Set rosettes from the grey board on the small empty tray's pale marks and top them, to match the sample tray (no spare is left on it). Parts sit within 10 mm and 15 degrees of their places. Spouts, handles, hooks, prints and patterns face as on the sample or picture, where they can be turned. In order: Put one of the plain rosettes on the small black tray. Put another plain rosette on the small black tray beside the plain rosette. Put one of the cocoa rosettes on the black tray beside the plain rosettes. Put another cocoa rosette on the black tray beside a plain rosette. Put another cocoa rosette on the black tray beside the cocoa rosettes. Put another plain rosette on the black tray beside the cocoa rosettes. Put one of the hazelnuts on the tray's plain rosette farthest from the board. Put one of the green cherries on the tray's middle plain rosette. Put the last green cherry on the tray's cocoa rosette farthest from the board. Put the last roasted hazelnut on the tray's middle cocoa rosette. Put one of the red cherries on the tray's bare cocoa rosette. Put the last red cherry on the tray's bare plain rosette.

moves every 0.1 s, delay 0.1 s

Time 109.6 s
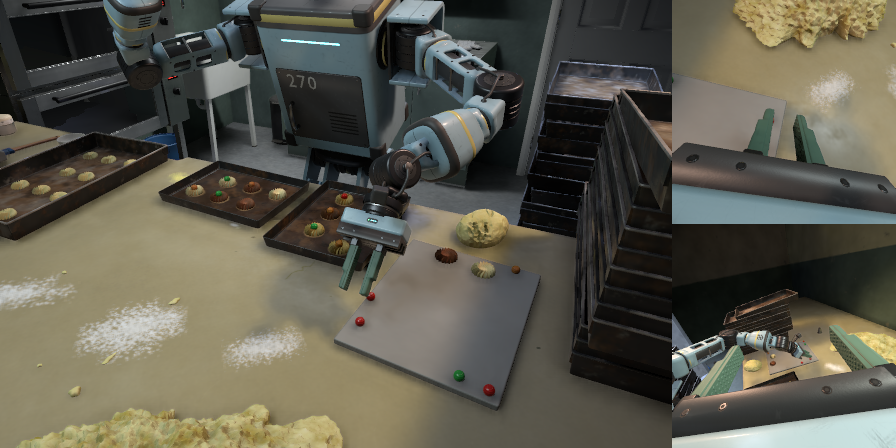C531 R431509501574507433433494426110e367568575 L507622396467567434411500545026e580568484

L504503494
L501501498500499500500
hold
hold
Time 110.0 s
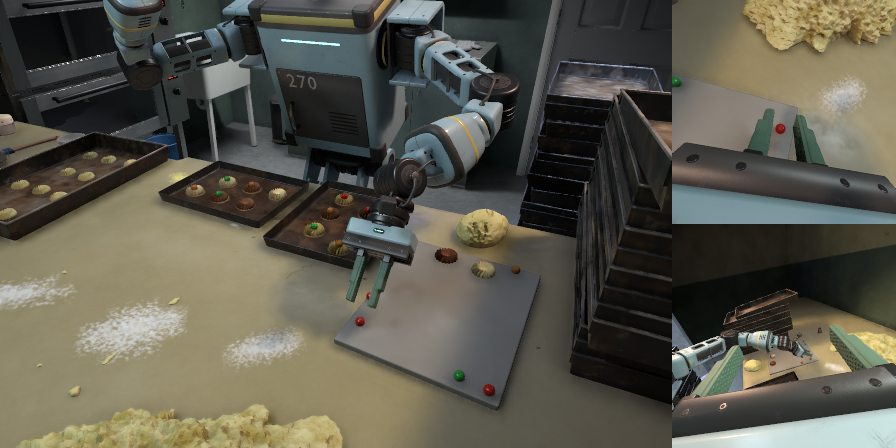C531 R431509501574507433433494426110e367568575 L508623393468567433410500544026e579568484

L498506499
L497513498
L498517498
L499516498500500500497
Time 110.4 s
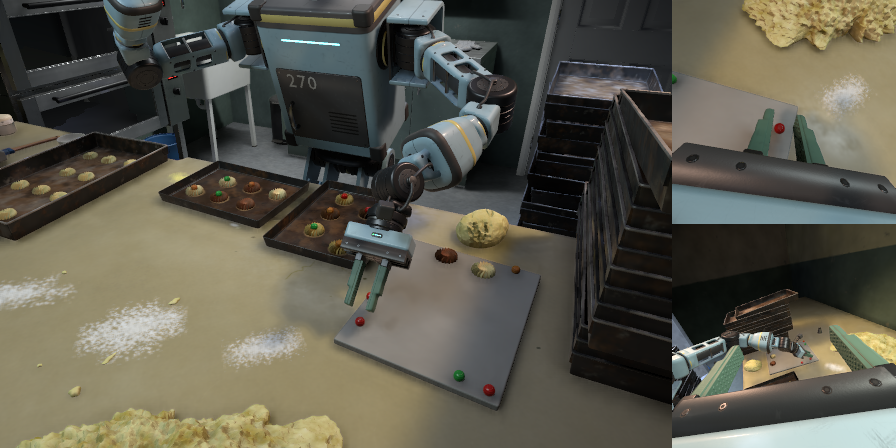C531 R431509501574507433433494426110e367568575 L507627393468567433410500544026e577571483

L500512499
L500507500500500500497
hold
L500501500500500500497
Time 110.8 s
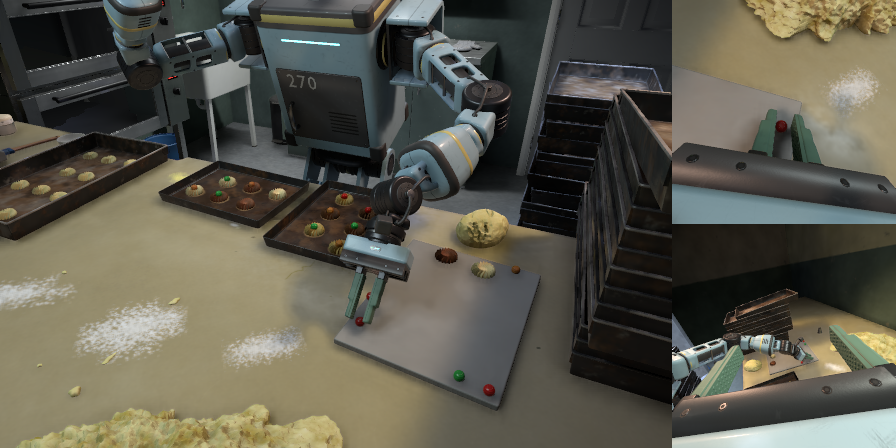C531 R431509501574507433433494426110e367568575 L507631393468567433410500543020e576572483

hold
L500500500500500500497
hold
hold
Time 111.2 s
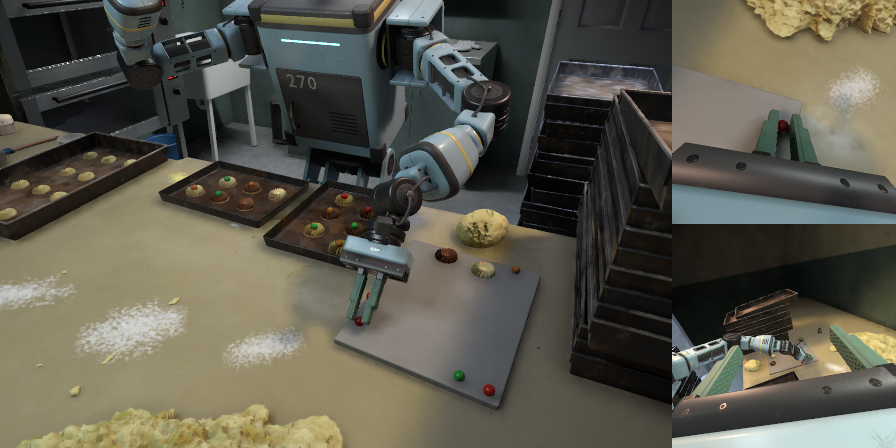C531 R431509501574507433433494426110e367568575 L507631392468567433410500543015e576572483

hold
L500499500500500500497
L500494500500500500496
L499488502500501500509
L495482508500502500509
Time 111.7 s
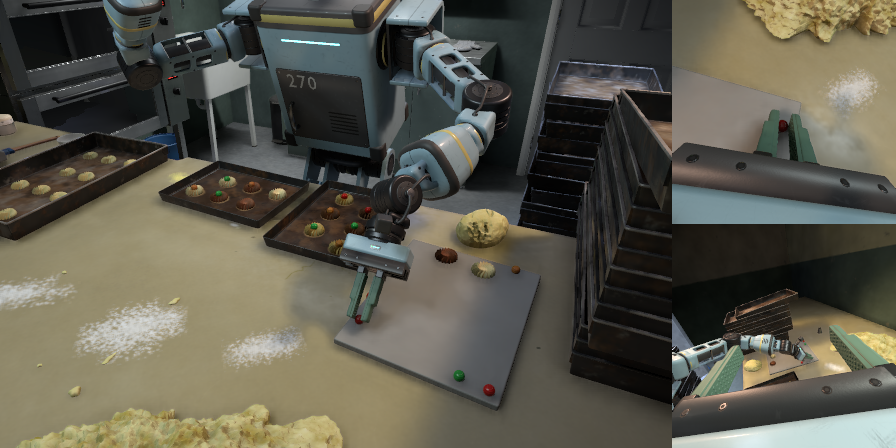C531 R431509501574507433433494426110e367568575 L507629393467567433410500544014e576571483

L489479517500503500500
L481480529500506500500
L475485539500509500500
L473490544500509500500
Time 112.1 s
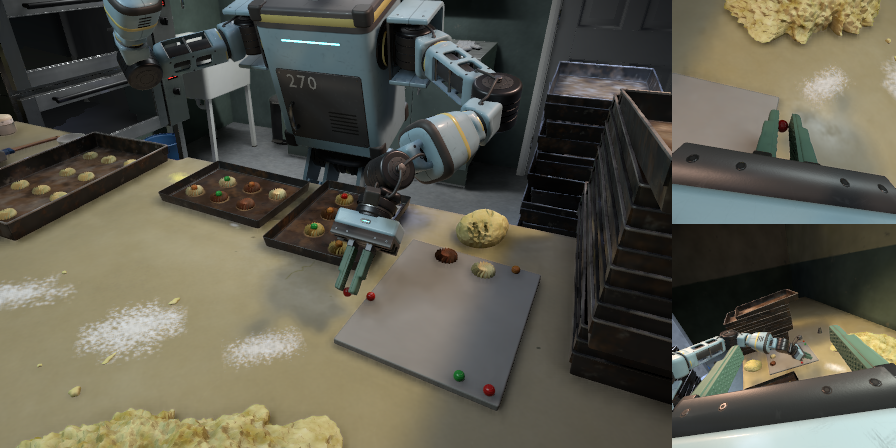C531 R431509501574507433433494426110e367568575 L500621405462567436414501552014e582568485

L472495545501509500500
L471498545501510500500
L471500545500510500500
L471501546500510500500e498500499
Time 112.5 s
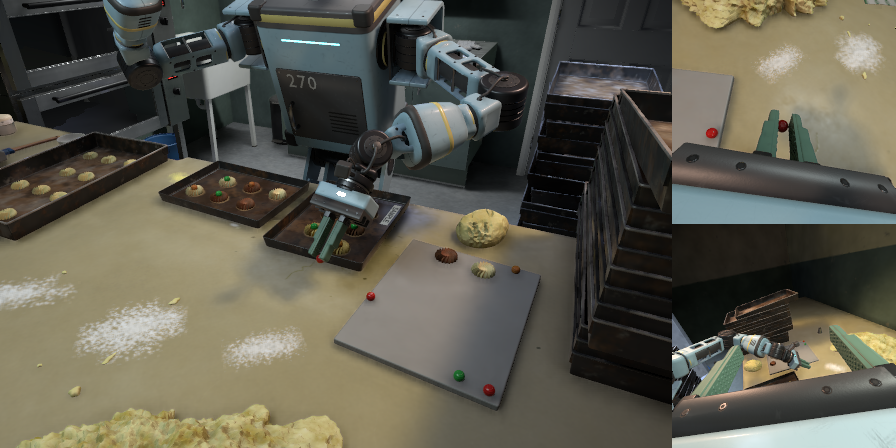C531 R431509501574507433433494426110e367568575 L488619425453567442423501563014e584569486

L472501546500510500500
L472500545500510500500
L471501545501510500500
L471501545501510500500
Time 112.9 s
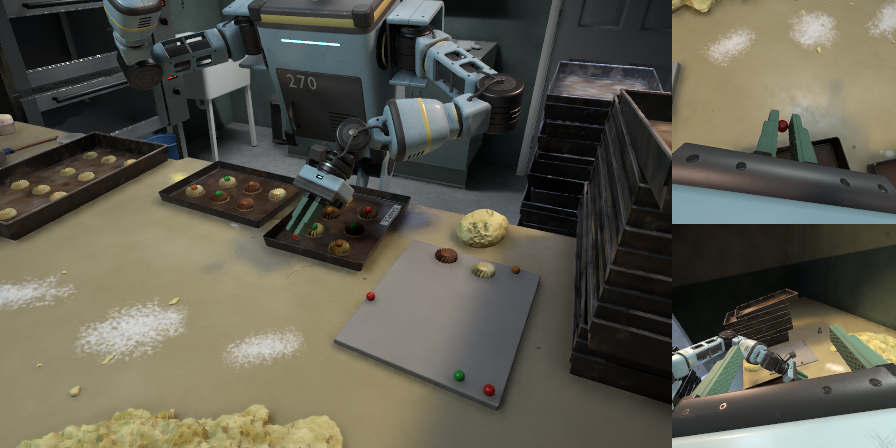C531 R431509501574507433433494426110e367568575 L475619445445567450433500574014e581570485

L472500546500509500500
L472500546500509500500
L471500545500510500500
L472501545500510500500
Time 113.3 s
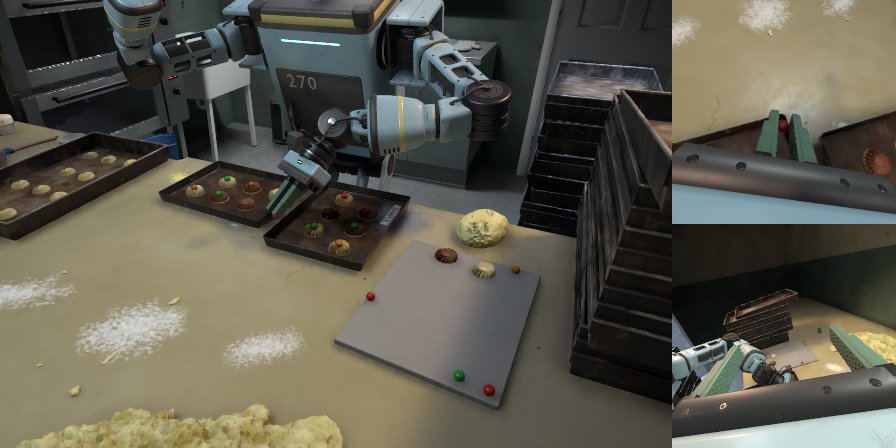C531 R431509501574507433433494426110e367568575 L463619466438567459445500583014e573573483

L472501545500510500500
L472503545501510500500
L472505545501509500500
L474508542500508500500
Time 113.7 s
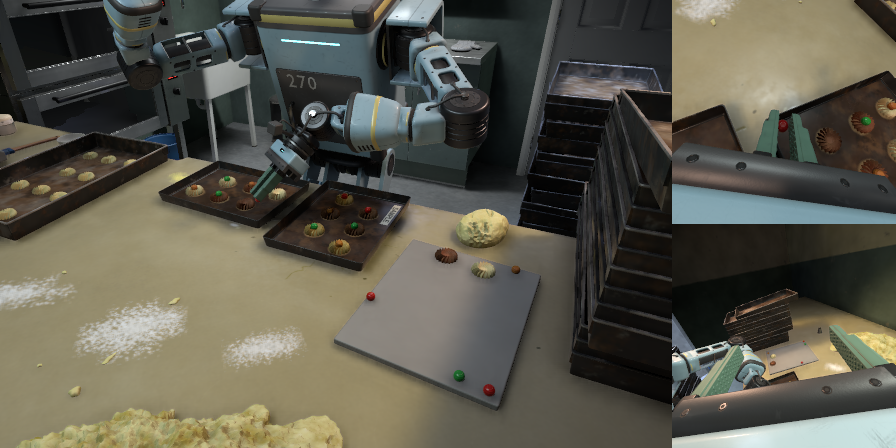C531 R431509501574507433433494426110e367568575 L451620486433567468457500590014e562577481

L477510536500508500500
L482514530500507500500
L487516522500505500500
L492517513
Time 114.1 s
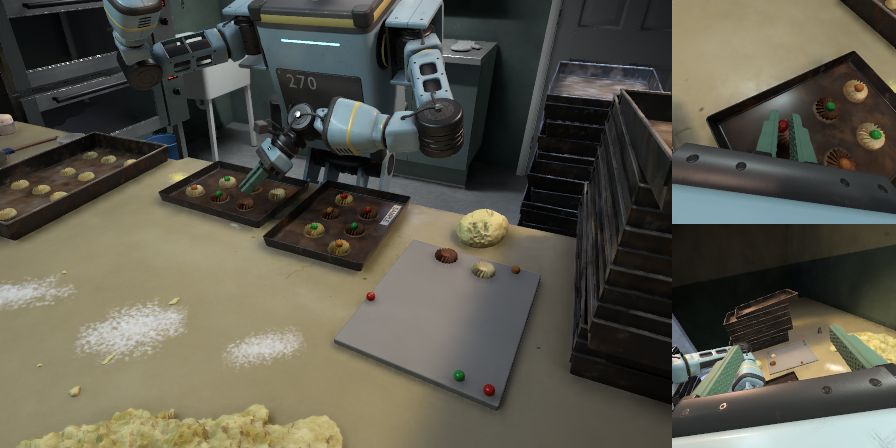C531 R431509501574507433433494426110e367568575 L443626499430567475466500594014e552583482

L497515506500501500500
L499511502
L500506500
hold
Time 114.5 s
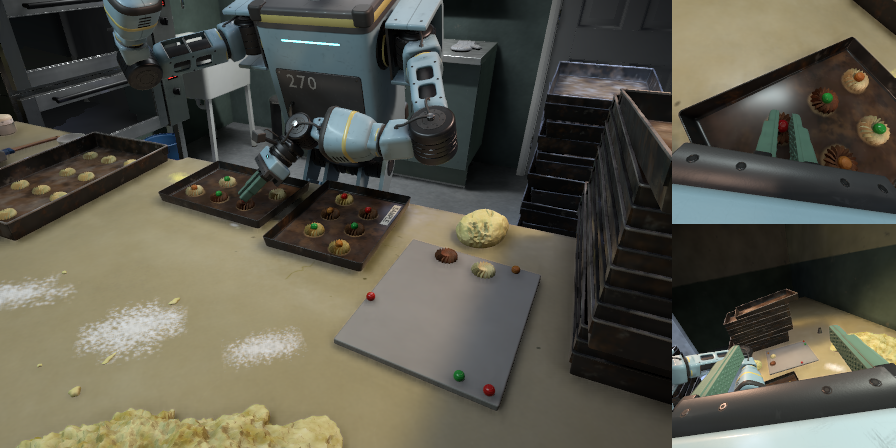C531 R431509501574507433433494426110e367568575 L442631501430567476467500595014e551586484

hold
L500500500500500500510
L500500500500500500507
hold
hold
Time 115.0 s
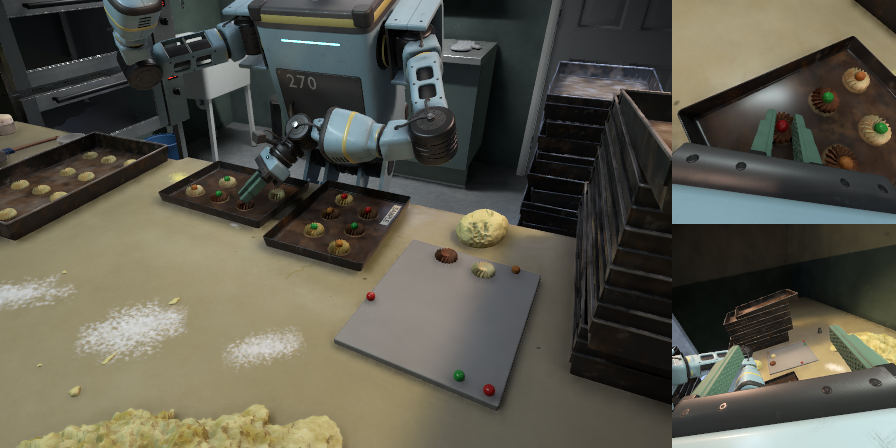C531 R431509501574507433433494426110e367568575 L442631501430567476467500594021e551586484

hold
L500496500
L500490499
L504484494500499500500
L510479487500497500500
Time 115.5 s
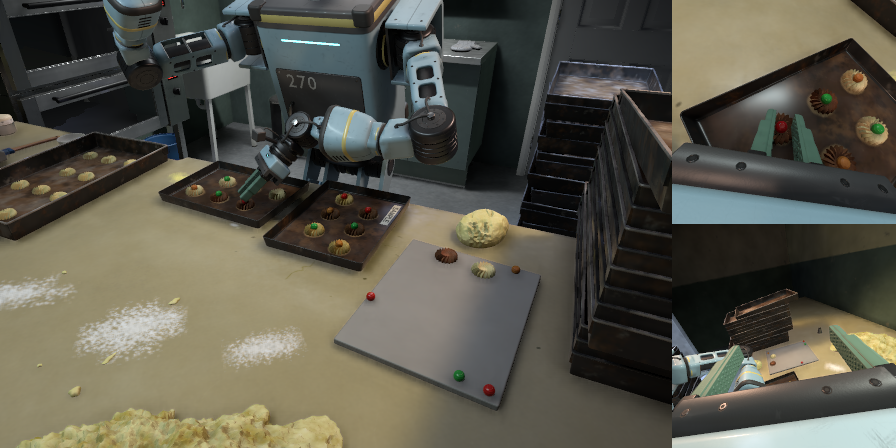C531 R431509501574507433433494426110e367568575 L442628501430567476467500594021e551583483

L519479476500494500500
L528482465501491500505
L534487458501490499500
L536493455501489499500
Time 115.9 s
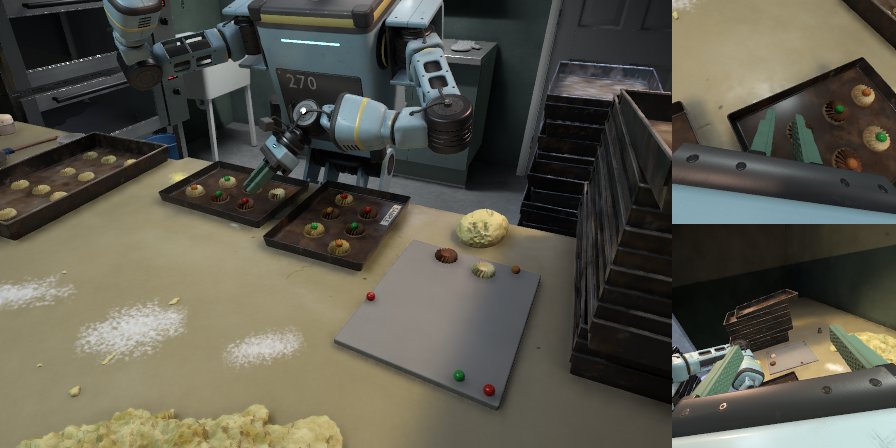C531 R431509501574507433433494426110e367568575 L452620488433568469457500590026e564576481

L535497455501489499500
L536499454500488499500
L536500454500488499500
L536501455501489500500
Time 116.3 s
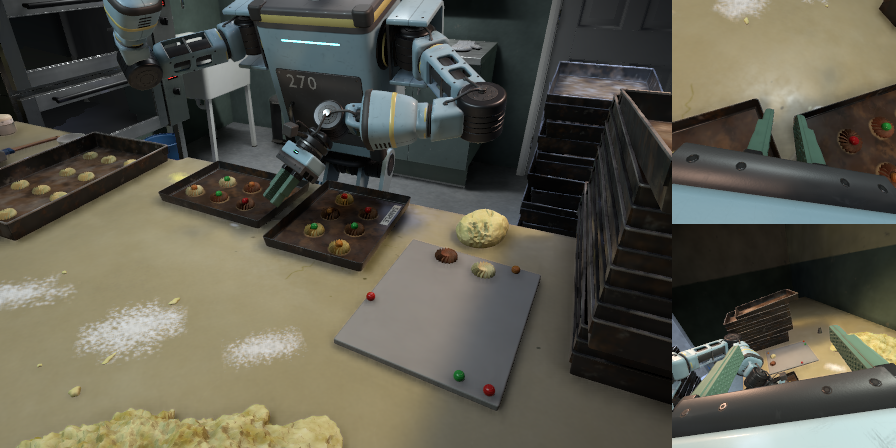C531 R431509501574507433433494426110e367568575 L467618468441569458442500582026e578572484

L536500455501489500500
L537500455500489499500
L536499455500489499500
L536500455501488499500
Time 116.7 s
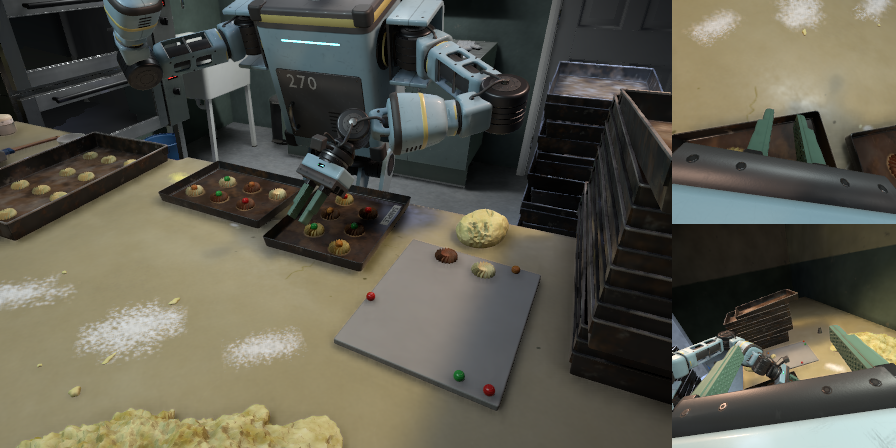C531 R431509501574507433433494426110e367568575 L483619448449570450430499571026e588569488

L536500455501488499500e511491504
L536500455500489499500
L537501455500489499500
L536504455500489499500
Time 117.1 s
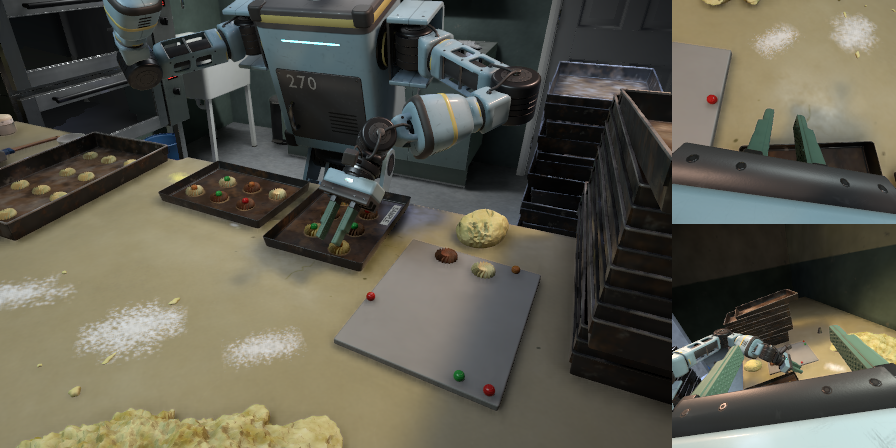C531 R431509501574507433433494426110e367568575 L499619428459571443418500558026e592566489

L531507461500490499500
L525508469500492500500
L518507478500494500500
L512506485500496500500
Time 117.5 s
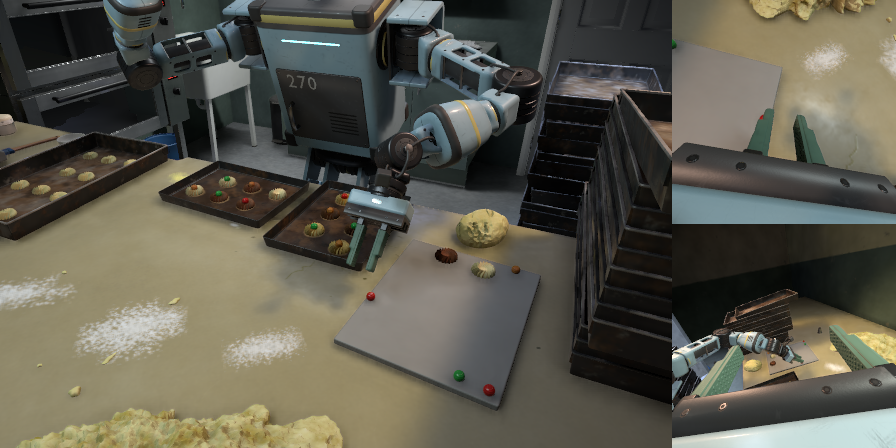C531 R431509501574507433433494426110e367568575 L511622412468571438411500546026e591567489

L506504493
hold
hold
L500500500
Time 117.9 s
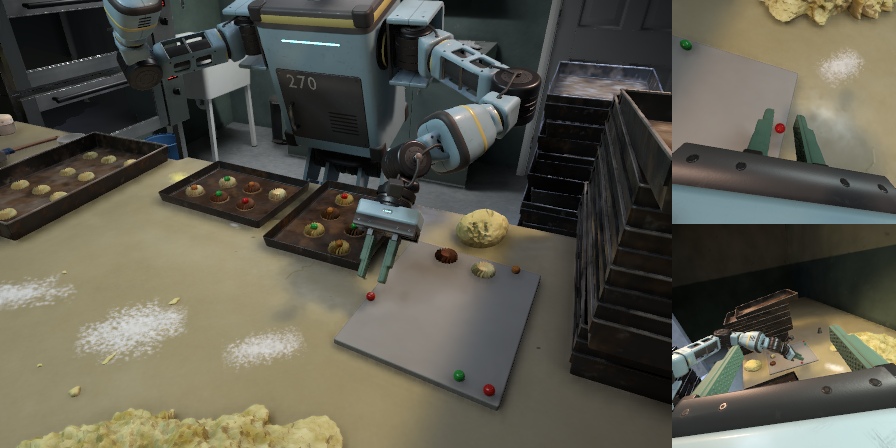C531 R431509501574507433433494426110e367568575 L514623409469571437410500544026e591567489

hold
L499505499
L498512499501499499500
L498517499
L499516498500500499497
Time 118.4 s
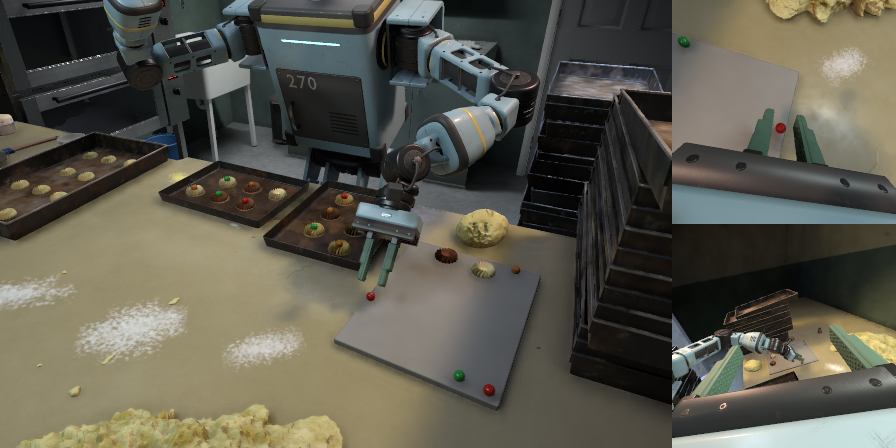C531 R431509501574507433433494426110e367568575 L513626409470572438410500543026e589569488

L500513499500500500496
L500509500
L500504500500500500497
hold
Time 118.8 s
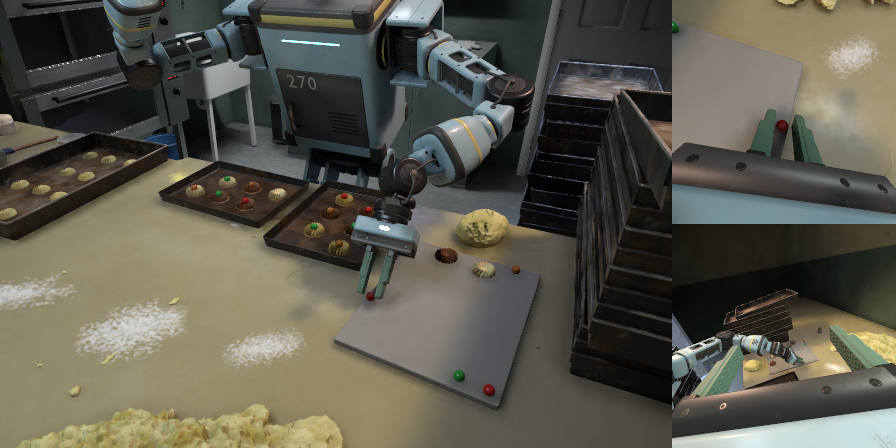C531 R431509501574507433433494426110e367568575 L513631408470572438410500543019e588570488

L500500500500500500497
L500500500
L500500500500500500497
hold
